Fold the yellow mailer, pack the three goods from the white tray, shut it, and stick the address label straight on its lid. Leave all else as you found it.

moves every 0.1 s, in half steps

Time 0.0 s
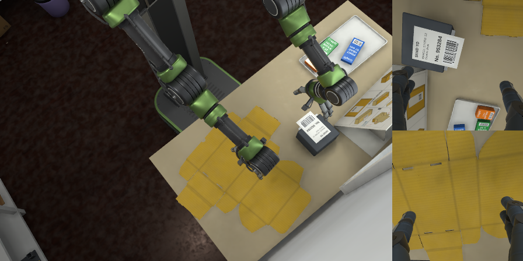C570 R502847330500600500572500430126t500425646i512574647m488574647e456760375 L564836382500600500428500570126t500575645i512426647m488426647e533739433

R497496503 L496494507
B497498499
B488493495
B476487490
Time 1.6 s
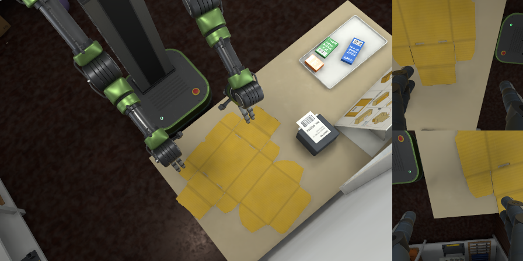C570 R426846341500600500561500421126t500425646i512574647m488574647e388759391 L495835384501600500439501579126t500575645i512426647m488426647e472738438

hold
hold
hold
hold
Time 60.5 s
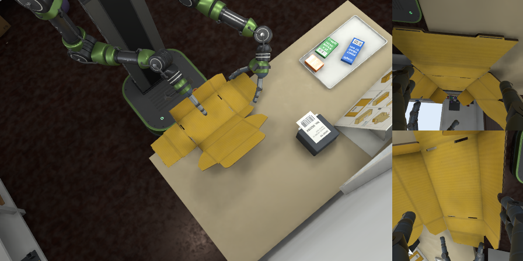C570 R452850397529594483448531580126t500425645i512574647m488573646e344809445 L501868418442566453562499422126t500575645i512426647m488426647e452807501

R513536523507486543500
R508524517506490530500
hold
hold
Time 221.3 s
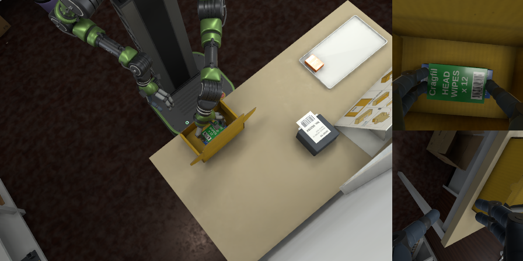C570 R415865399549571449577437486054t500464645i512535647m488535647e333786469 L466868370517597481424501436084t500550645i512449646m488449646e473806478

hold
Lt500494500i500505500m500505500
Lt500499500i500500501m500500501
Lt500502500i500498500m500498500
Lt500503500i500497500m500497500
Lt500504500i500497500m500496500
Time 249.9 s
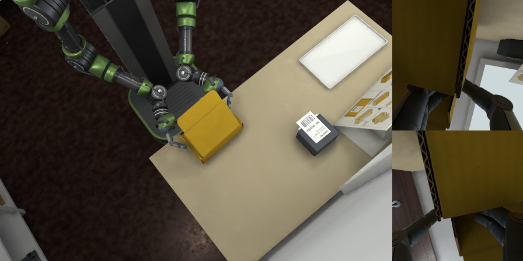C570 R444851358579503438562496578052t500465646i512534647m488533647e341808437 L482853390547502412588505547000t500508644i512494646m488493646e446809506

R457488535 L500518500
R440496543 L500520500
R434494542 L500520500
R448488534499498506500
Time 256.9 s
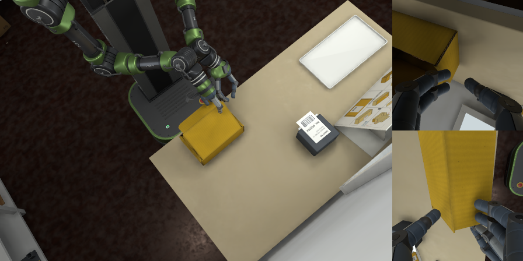C570 R472836386520595477437530572052t500465646i512533646m488534646e368809428 L486856403525557422578536551021t500519645i512481647m488481647e440806521

L511496483531522559500
Ri500499501 L507494481534528563500
L504490479534534566500
Ri500500501 L503490480531536564500
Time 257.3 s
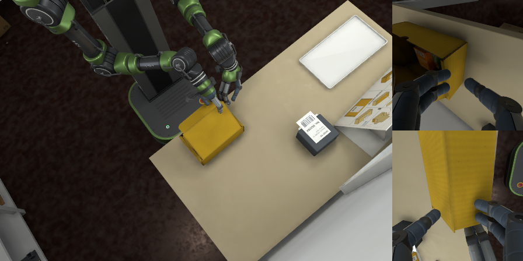C570 R472836386520595477437530572052t500465646i512533646m488534647e368809428 L487856400482575437567557548021t500519645i512481647m488481647e441809504

L502490482525534558500
L499492490517524541500
L498492496
hold
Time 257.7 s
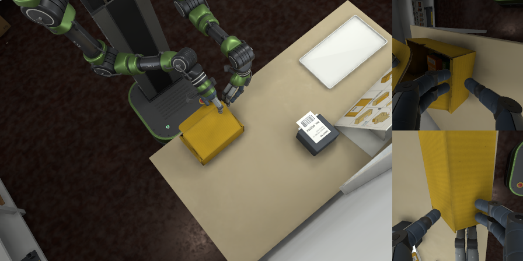C570 R472836386520595477437530572052t500465646i512534647m488534647e368809428 L486854398457574448559567545021t500519645i512481647m488481647e450809489

hold
hold
hold
hold
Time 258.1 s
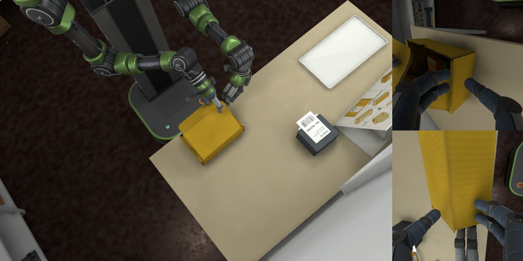C570 R472836386520595477437530572052t500465646i512534647m488534647e368809428 L486854398457574448559567546021t500519645i512481647m488481647e450809489

L500502500
L498502499
hold
hold
hold
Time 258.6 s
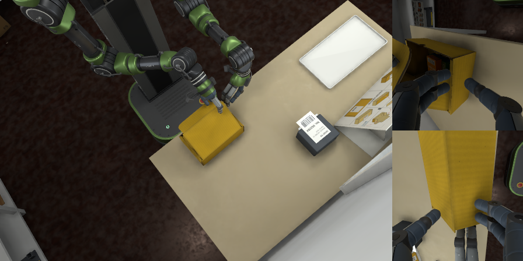C570 R472836386520595477437530572052t500465646i512534647m488534647e368809428 L486855398457574448559567546021t500519645i512481647m488481647e450809489

L497510489502508501500
L497522479502512501500
L495530481500512500500
R498504499 L496530491
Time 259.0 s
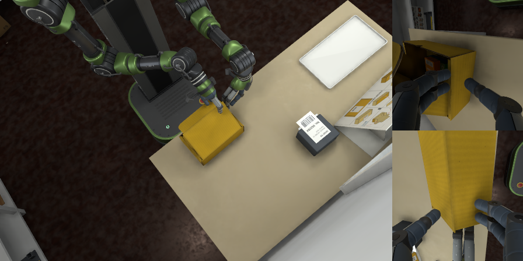C570 R472836386520595477437530572052t500465646i512534647m488534647e368809428 L486858395454574451561567543021t500519645i512481647m488481647e452809486

R501512494502502501500 L497520498
R504524486503504502500i500499500 Li500503500
R509532477509504505500 Li500505500
R512534477509502508500 Li500506500
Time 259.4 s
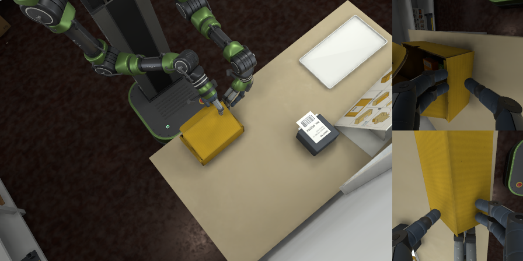C570 R472839385517596479438527574053t500465646i512535647m488535647e370809427 L486859395453573451561568541024t500519645i512477647m488480647e452809486

R513534480507500507500 L494512499i500507499m500502499
R508536484505500503500 Li500508499
R500538496496500495500i500497499m500498500 Li500509499m500503499
R492538505487500490500 Li500510499
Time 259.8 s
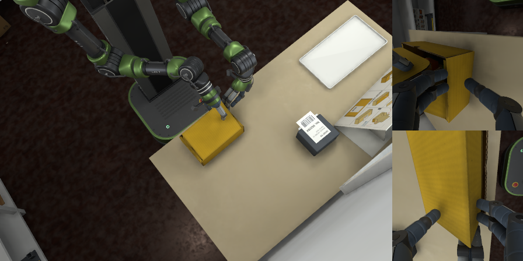C570 R474844382514598483438522575054t500465646i512536647m488536646e372808426 L486859395452573451561568541024t500519645i512477647m488480647e452809486

R488538512i500496499m500497500 Li500511499
R484534514i500496500 Li500512499m500504500
R489524510t500502500i500498500m500498500 Li500512499
Rt500507499i500497500m500496500 Li500513499
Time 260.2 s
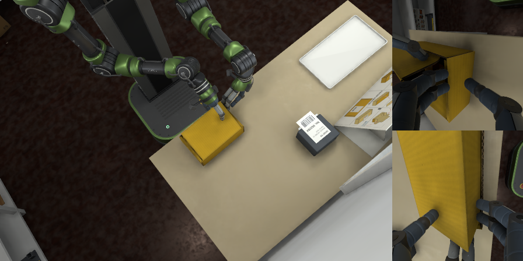C570 R472850385518596477439529573057t500462646i512536646m488536647e367809428 L486859395452573451561568541023t500519645i512478647m488481647e452809486

R497508501t500509499i500496500 Li500513498
R498506499
Li500514497
Ri500495499m500495499 Lm500503499
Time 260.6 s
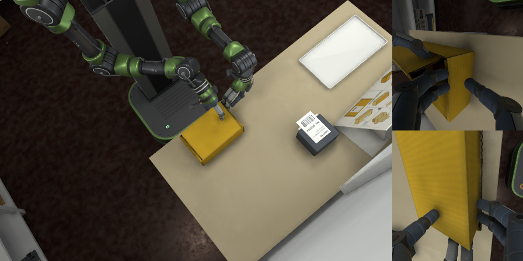C570 R472851385519596477439530573056t500463645i512536647m488536647e367809428 L486859395452573451561568541022t500519645i512478647m488482647e452809486

R497504501503500502500t500505499i500496499m500496499 Li500515497
R491508506512500507500t500502500i500499500m500499500 Li500515496
R486510515521500515500t500499500i500501500m500501500 Li500516496
R485512517527500521500t500499500i500503500m500503500 Lm500502499
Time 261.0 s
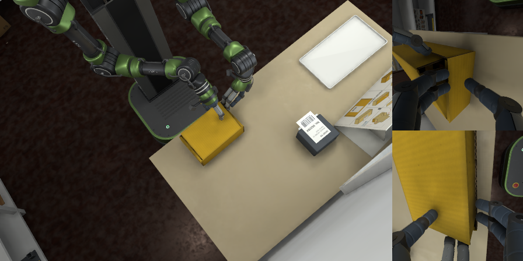C570 R471852386514598484437521575059t500459645i512536647m488535647e368809428 L486859395452572451561568541022t500519645i512479647m488482647e452809486

R486512515531500526500 Li500516496
R490510508531500526500 Li500517496
R496510502531500526500
R500512500526500523500 Li500518495
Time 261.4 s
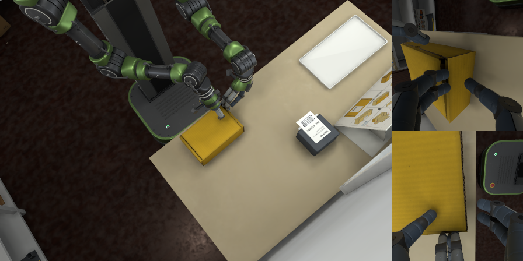C570 R469854388500600500436500577062t500459645i512538646m488538647e375808425 L486859395452572451561568541022t500519645i512479647m488482646e452809486

R500514500520500517500t500504500 Lm500501499
hold
Rt500503500 Li500519495
R496508502
Lm500499501
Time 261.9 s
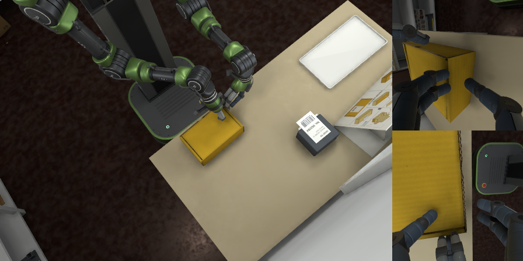C570 R469854388493599508436489576061t500460645i512538646m488538647e380806423 L486859395452572451561568541021t500519645i512479647m488483646e452809486

Rt500504500 Li500520494
Rt500504501
hold
Rt500506501i500496500m500496500 L497512501t500503500i500519494m500498500
Rt500512500i500488500m500488500 L502494504
R496506502m500488500 L510476506502496497500m500498500
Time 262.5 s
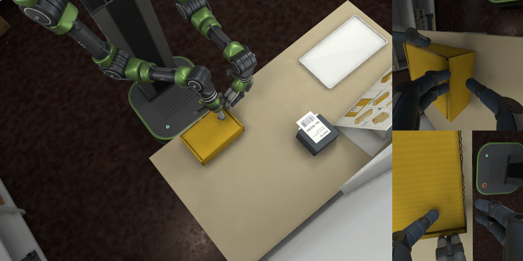C570 R469854388494599508436490576050t500465646i512532647m488532647e380806423 L486858395452573451561568541022t500521645i512485646m488480647e452809486

R496494502t500512500i500494500m500494500 L527470505499484497500i500517494
R495478504t500506499i500496499m500496499 L544470501496470500500i500497500
R498464503502500501500t500513496i500489497m500489497 L567478494490452501500i500486504
R497458498503504502500t500519493i500483495m500482495 L586484487487436502500i500484505
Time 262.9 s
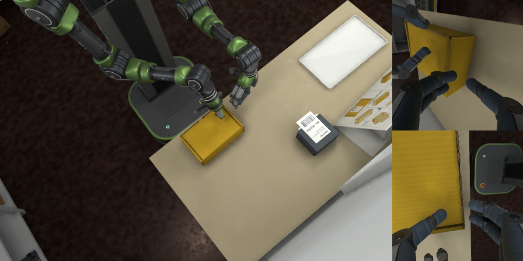C570 R469852388492599509437488576033t500475644i512525646m488525646e380806423 L494854395461572442553569549020t500522645i512490643m488480647e453809486

R488466474514518504500t500499501i500500501m500500501 L602486483485426502500
R480476445526538507500t500493503 L609488480483422504500
R471484418537554509500 L611488480482420506500
R465484405543564510500 L611488480480420506500
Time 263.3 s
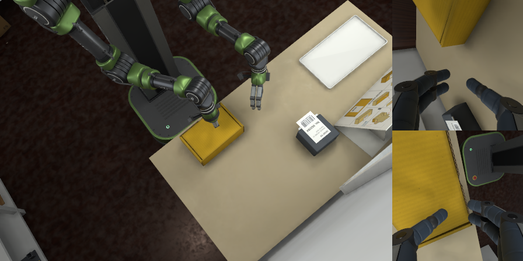C570 R466847380492597524453475585030t500476645i512524646m488523647e385804417 L514851391492564424524575561025t500522645i512480647m488480647e455809485

R459484402546566510500 L611486480480420506500
R457482403548568511500 L610486481478422505500
R457480403548568511500 L612484482477422507500
R455480402546568510500 L609484483477424507500
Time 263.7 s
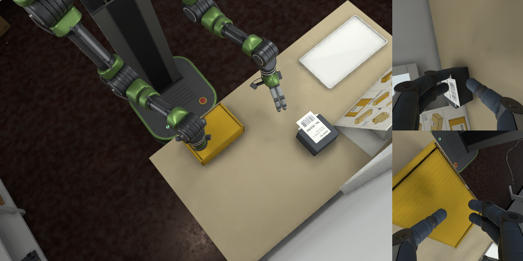C570 R458843361505582556498444583033t500475645i512525646m488525647e390799403 L539849387533553422488585552025t500522645i512480647m488480647e459808482

R454480403546568510500 L594486485480434506500
R452480407544568508500 L576488488482448506500
R456482416541562509500 L544492494489468503500
R462484429534552507500 L517494499
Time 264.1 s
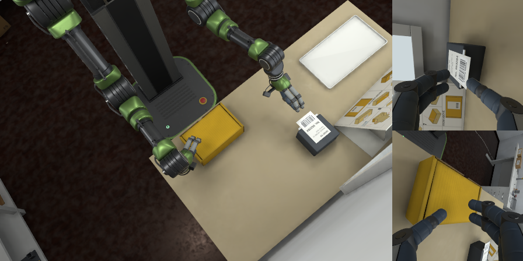C570 R452840346526567569528426561033t500475645i512525646m488525647e389792387 L552847384553547429472588538025t500522645i512480647m488480647e464806478

R475488456521532504500 L502496501
hold
R497498498502504501500 L499498502500500500500
hold
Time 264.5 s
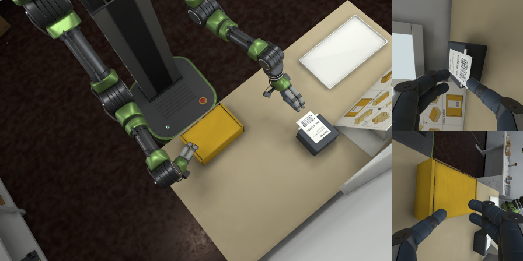C570 R449838340535561571538421549033t500475645i512525646m488525647e388789382 L552846384554547430472588537025t500522645i512480647m488480647e464806477

hold
L499500502
hold
L498498503
hold
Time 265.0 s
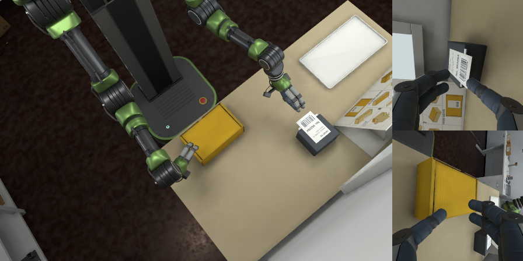C570 R449838340535561571538422549033t500475645i512525646m488525647e388789382 L552847384554547430472588537025t500522645i512480647m488480647e464806477

L498498503
hold
hold
L505522496495500497500
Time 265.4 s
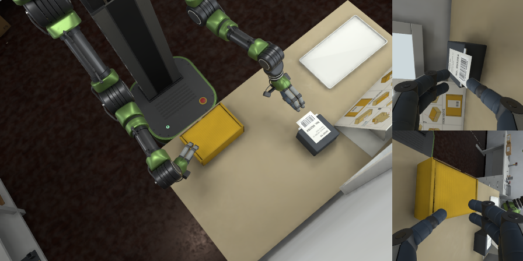C570 R449838340535561571538422549033t500475645i512525646m488525647e388789382 L552847385554547430472588537025t500522645i512480647m488480647e464806477

L512546491490500494500
L519562488489500491500
L521558485489500491500
L522540480493500493500
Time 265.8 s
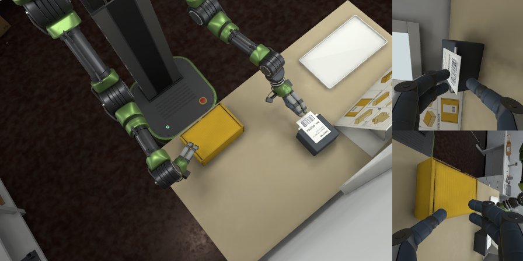C570 R449838340535561571538422549033t500475645i512525646m488525647e388789382 L556857382556539427476592531025t500522645i512480647m488480647e466805476

L522520476495500497500
L521506473
L517500476
L512498484
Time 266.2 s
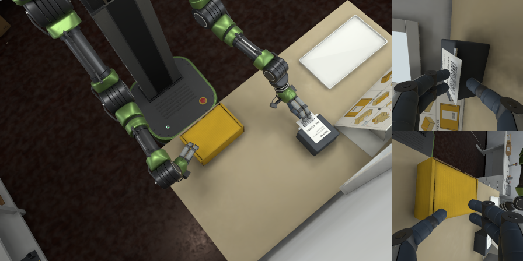C570 R449838340535561571538422549033t500475645i512525646m488525647e388789382 L559859377556537426477593530025t500522645i512480647m488480647e470803472

hold
hold
hold
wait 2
Lt500496500i500505500m500505500
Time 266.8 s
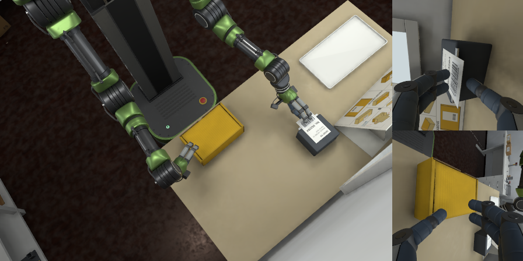C570 R449838340535561571538422549033t500475645i512525646m488525647e388790382 L560859376556538427477593530025t500522645i512480647m488480647e471803471

hold
Lt500496500i500505500m500505500
Lt500496500i500505500m500505500
Lt500496500i500505500m500505500
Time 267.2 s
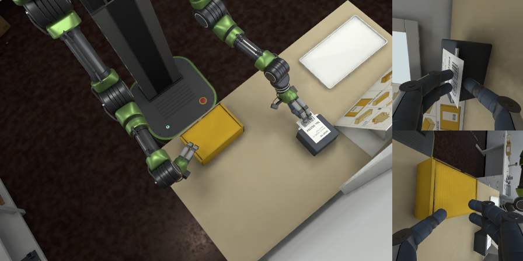C570 R449838340535561571538422549033t500475645i512525646m488525647e388790382 L560859376556538427477593530016t500518645i512485647m488485647e471803471

Lt500496500i500505500m500505500
Lt500496500i500505500m500505500
Lt500496500i500505500m500505500
Lt500496500i500506500m500505500
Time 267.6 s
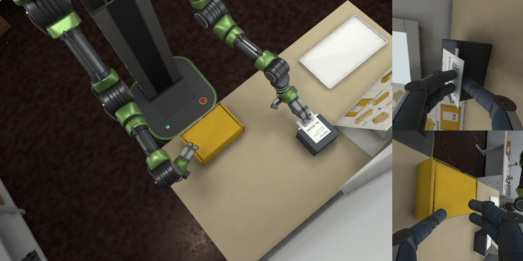C570 R449838340535561571538422549033t500475645i512525646m488525647e388790382 L560858376556538427477593530005t500512645i512491647m488491647e471803471

Lt500496500i500501499m500501499
Lt500496500i500500499m500500499
R499498502 Lt500496500i500499499
Lt500499500i500502500m500501500
Lt500497498i500506498m500505498
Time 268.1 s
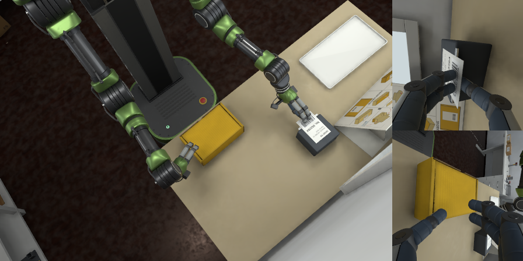C570 R449838340535561571538422549033t500475645i512525646m488525647e388789382 L560859376556538427477593530001t500508645i512490647m488490647e471803471

Lt500492496i500510497m500509497
Lt500489494i500511495m500511496
Lm500510496
Li500511495
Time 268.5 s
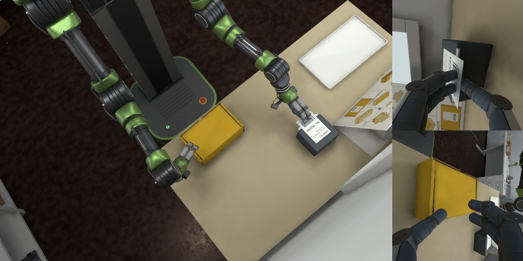C570 R449838340535561571538422549033t500475645i512525646m488525647e388789382 L560858376557537426477593530000t500507644i512492646m488492646e471803471

L496496502
L495486504502500501500
L498476503507500504500i500510496
L500468500511500509500m500509496
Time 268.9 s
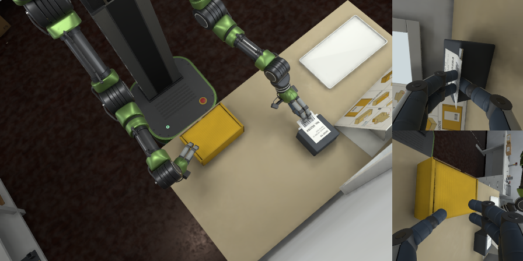C570 R449838340535561571538422549033t500475645i512525646m488525647e388790382 L560857376556539427476592531000t500506644i512493646m488493646e471803471

L502458497516500512500t500491496
L505454491519500514500
L508450486521500515500m500509496
L512452484519500514500
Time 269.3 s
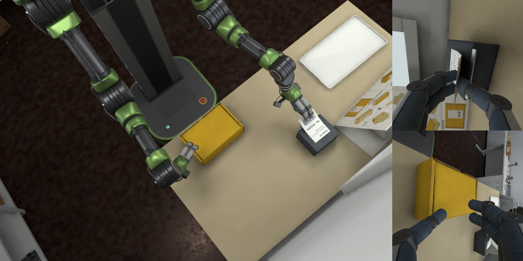C570 R449838341535561571538422549033t500475645i512525646m488525647e388790382 L561849375552551432469586541000t500506643i512493646m488493646e475800466

L513454482516500512500
L513456482513500510500
L513456482507500507500
L512454484
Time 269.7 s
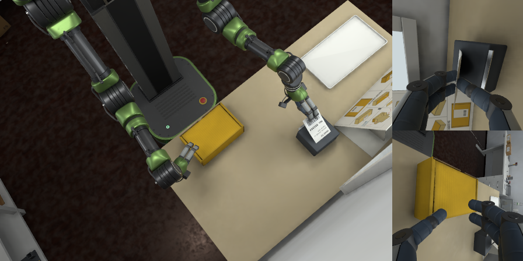C570 R449838340535561571538422549033t500475645i512525646m488525647e388790382 L564842372549560437463580548000t500506643i512493646m488493646e481795460

L509454489497500498500
L504454493491500492500
L495458497486500489500
L479466499484498488500
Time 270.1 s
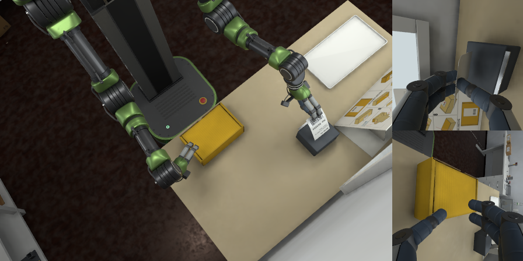C570 R449838340535561571538422549033t500475645i512525646m488525647e388790382 L565834370551556434466583544000t500506643i512493646m488493646e481795460

L453480499487498490500
L427492497492496490500
L402502496497496493500
L385506495499496494500
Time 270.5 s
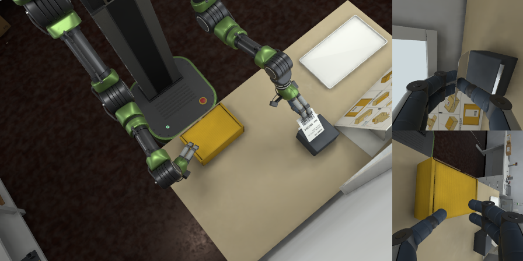C570 R449838340535561571538422549033t500475645i512525646m488525647e388790382 L554832369555549433470587539000t500506643i512493646m488493646e472800465

L381506495498496496500
L380506496496496495500
L379506498496496495500t500493497
L379506498498496496500
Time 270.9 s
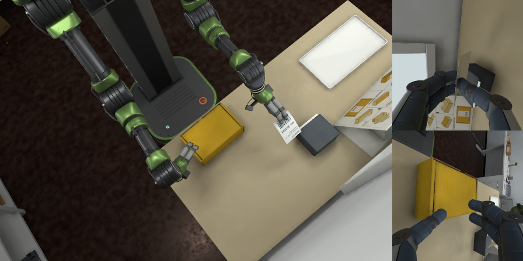C570 R449838340535561571538422549033t500475645i512525646m488525647e388790382 L535833368558547433471588537000t500506643i512493646m488493646e460805472

L379506498498498496500
L379506498496498495500
L378506500495500497500
L380504501495500497500
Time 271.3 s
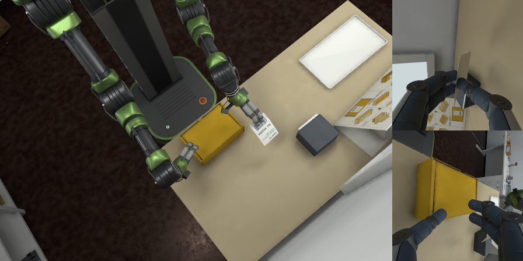C570 R449838340535561571538422549033t500475645i512525646m488525647e388789382 L513834367561544434473590535000t500506644i512494646m488493646e451808479

L380504504495502497500
L380504504495502497500
L379506502494502499500
L379506502494502499500
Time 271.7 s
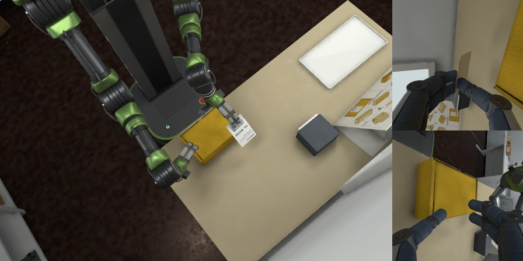C570 R449838340535561571538422549033t500475645i512525646m488525647e388789382 L488835367561540432475591532000t500506644i512494646m488493646e447809485

L380506504494504499500
L382506505494504499500
L391508505496504500500
L404510507497504501500
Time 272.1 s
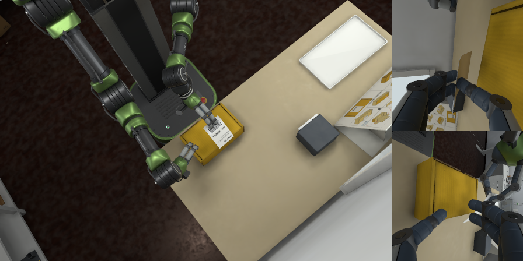C570 R449838340535561571538422549033t500475645i512525646m488525647e388789382 L467836368560537430476593529000t500506644i512494646m488493646e445809488

L430510506
Lm500510495
hold
L499498502
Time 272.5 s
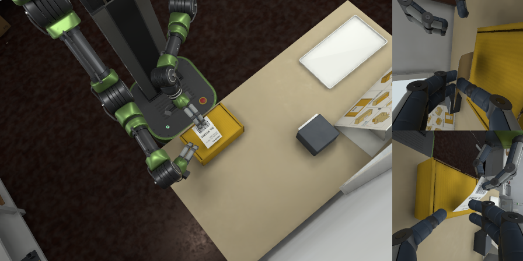C570 R449838340535561571538421549033t500475645i512525646m488525647e388789382 L458838368559537429476593529000t500506644i512493646m488493646e444809488

hold
hold
hold
L500510500502500501500
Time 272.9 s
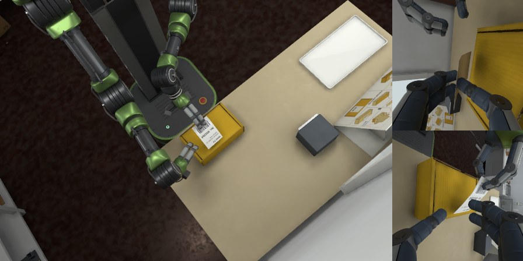C570 R449838340535561571538422549033t500475645i512525646m488525647e388789382 L458838368559537429476593529000t500506644i512493646m488494646e444809488

L500522500504500505500
L501530503506500506500
R504500505 L499530506506500506500
R524504522 L494530510506500506500
